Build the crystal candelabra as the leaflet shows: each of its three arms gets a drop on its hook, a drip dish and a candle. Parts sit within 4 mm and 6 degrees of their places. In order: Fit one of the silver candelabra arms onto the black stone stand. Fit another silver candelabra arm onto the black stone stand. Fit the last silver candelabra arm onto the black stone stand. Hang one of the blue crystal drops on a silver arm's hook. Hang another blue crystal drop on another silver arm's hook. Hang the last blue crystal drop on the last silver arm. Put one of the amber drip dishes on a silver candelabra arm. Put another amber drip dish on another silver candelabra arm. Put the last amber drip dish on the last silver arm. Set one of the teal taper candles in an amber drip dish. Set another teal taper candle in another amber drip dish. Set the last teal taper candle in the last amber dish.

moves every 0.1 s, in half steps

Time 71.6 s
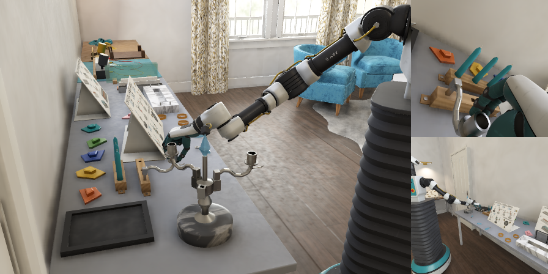C524 R472644538473596503405473515022t514526624i524562625m506564625r490541557l479540552e580587567

R504436496500500506500t505522494r499501499l500501499
R505434490500502504500
R510424469500508502500
R516414445500516500500i498489497r500502499l500501500
R525408428500520500500
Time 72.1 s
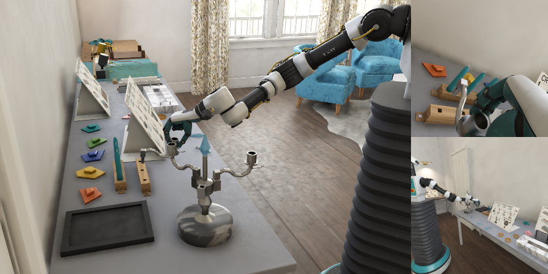C524 R474627531471596505407471522021t517527625i524563626m506563625r490542556l478541551e577580573

R530402422500524500500
R535400428500524500500t500521493i498488496m500492497
R539398435498524500500
R544396441496522500500
R546398445496520500500
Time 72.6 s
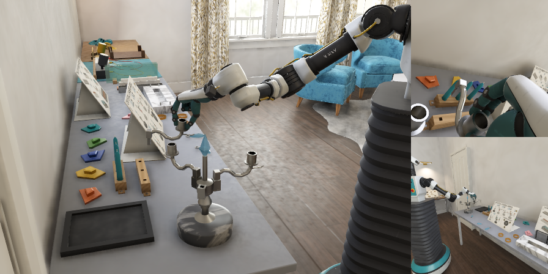C524 R482606516472596508412471538021t516527624i524563626m506563625r490543556l478542551e574583559

R546408453496518500500
R539426465496514500500
R524456480498508500500
hold
hold
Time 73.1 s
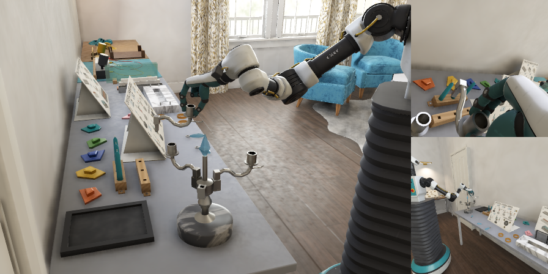C524 R489592509474596509416473547021t516527624i524563626m507563625r490543556l478542551e573585548

hold
hold
B501501499
R504494498 B503503497
B506506494
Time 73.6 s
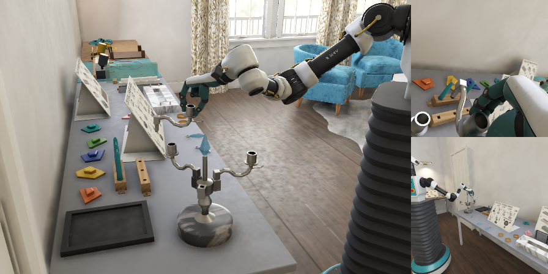C524 R489592509474596509416473548021t516527624i524563626m507563625r490543556l478542551e573585548

B510510490
B514514486
B518517483
B521520480
B525523476
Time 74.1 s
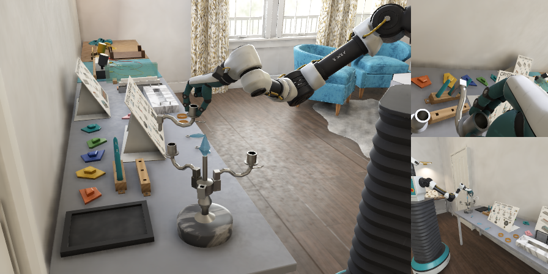C524 R491591508474596510419473552021t515527624i524563626m507563625r490543556l478542551e577585542

B528527472
B531529470
B534532467
B538534464
B540537461
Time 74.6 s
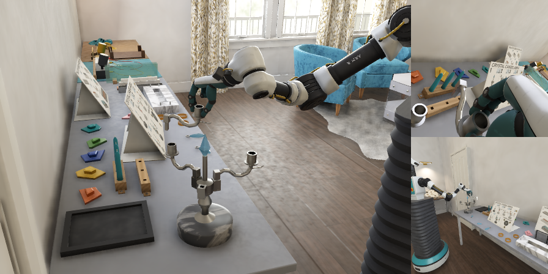C524 R496591507476596513426473562021t516527624i524563626m507563625r490543556l478542551e584585531

B543539459
B546542456
B548544454
B549545453
B552547451
